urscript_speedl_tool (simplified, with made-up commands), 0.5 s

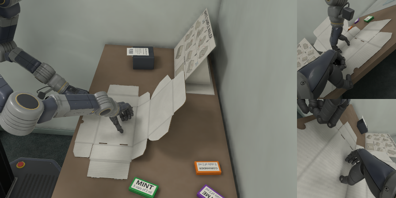R -72 877 932, 32 95 -1, 9 -2 100, 54, tips 14 12 124, 19 80 125, 4 81 125, -12 82 122, -27 84 110. L -230 871 973, 27 96 -6, -93 27 24, 8, tips 16 -17 107, 20 -35 72, 6 -44 75, -10 -40 66, -21 -39 60. Base. Camera 895, 3 62 78, 100 -4 0

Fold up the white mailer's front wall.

right: speedl(in_tool([0.010, 0.000, 0.011, 0.00, 0.00, 0.00]), a=5)
right: rq_move(110)
right: set_thumb([0.000, 0.000, 0.000])
right: set_index([0.001, 0.002, 0.002])
right: set_middle([0.000, 0.000, 0.000])
right: set_ring([0.000, 0.000, 0.000])
right: set_little([0.000, 0.000, 0.000])
left: speedl(in_tool([0.000, 0.000, 0.000, 0.00, 0.00, 0.00]), a=5)
left: rq_move(233)
left: set_thumb([0.000, 0.000, 0.000])
left: set_index([0.000, 0.000, 0.000])
left: set_middle([0.000, 0.000, 0.000])
left: set_ring([0.000, 0.000, 0.000])
left: set_little([0.000, 0.000, 0.000])
set_base([0.000, 0.000, 0.000])
